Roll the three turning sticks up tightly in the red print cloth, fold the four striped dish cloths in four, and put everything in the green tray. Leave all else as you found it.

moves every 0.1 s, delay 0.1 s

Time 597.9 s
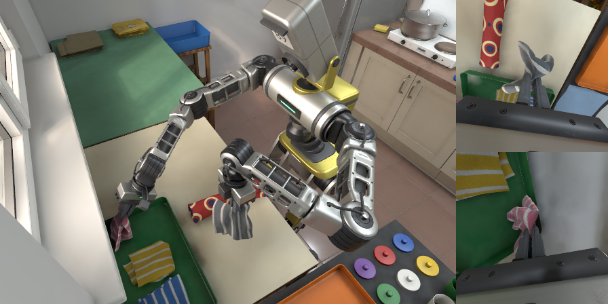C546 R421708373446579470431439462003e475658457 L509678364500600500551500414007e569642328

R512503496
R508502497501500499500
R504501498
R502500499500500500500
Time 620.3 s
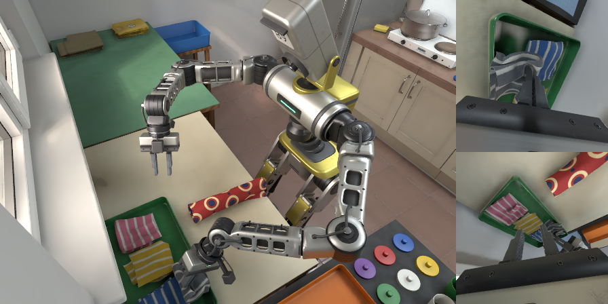C546 R453680397500591458600501501031e464646490 L472715324451583473427444460003e569657329

hold
hold
hold
hold
L498500497
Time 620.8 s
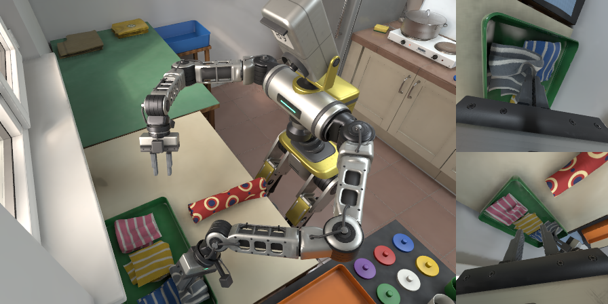C546 R453680397500591458600501501031e464646490 L472716324451583473427444460003e569657329

L495501495
L492502493
L489503490500500499500
L487503488
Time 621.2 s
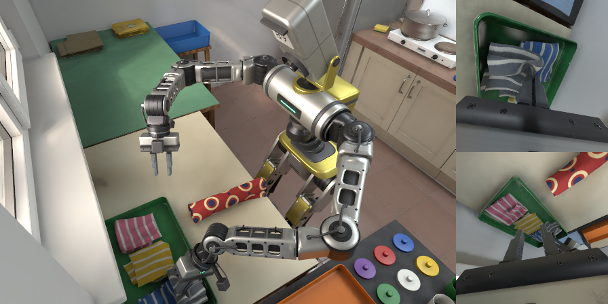C546 R453680397500591458600501501031e464646490 L468716320452583473427445460003e566658330

L486504488
L486504489500500500500
L487504490
L488504490500500500500
